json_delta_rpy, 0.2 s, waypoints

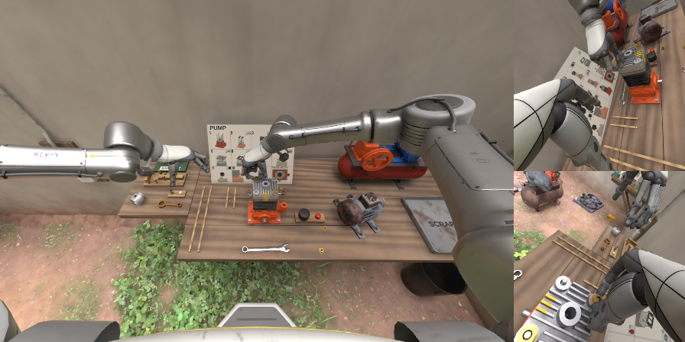R 592 6 215, -7 -9 -99, 2 100 -10, 3, tips 17 36 124, 19 63 123, 7 47 72, -11 44 64. L 548 235 280, 0 0 -100, -62 79 0, 104, tips 9 10 133, 25 -111 135, 7 -113 136, -11 -113 132. Base. Head 0 49. Camera 135 3 783, 66 0 -75, 0 -100 0

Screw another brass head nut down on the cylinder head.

{"right": {"position": {"x": -2.1, "y": -2.0, "z": 0.1}, "rotation": {"roll": -1.2, "pitch": -4.1, "yaw": -38.9}, "grip": 0.00, "thumb": {"thumb_x": 1.0, "thumb_y": 6.9, "thumb_z": -3.1}, "index": {"index_x": 1.0, "index_y": -6.1, "index_z": -1.5}, "middle": {"middle_x": 0.0, "middle_y": 0.5, "middle_z": 0.1}, "ring": {"ring_x": 0.0, "ring_y": 1.0, "ring_z": 0.1}}, "left": {"position": {"x": 0.3, "y": 0.4, "z": -0.2}, "rotation": {"roll": -0.1, "pitch": 0.0, "yaw": -0.5}, "grip": 0.99, "thumb": {"thumb_x": 0.5, "thumb_y": -0.5, "thumb_z": 0.0}, "index": {"index_x": 0.0, "index_y": -1.0, "index_z": -0.1}, "middle": {"middle_x": -0.1, "middle_y": 0.1, "middle_z": 0.2}, "ring": {"ring_x": 0.0, "ring_y": -0.2, "ring_z": 0.0}}, "base": {"forward": -0.3, "left": 0.6, "turn_left": 0.0}, "head": {"pan": 0.6, "tilt": -0.1}}
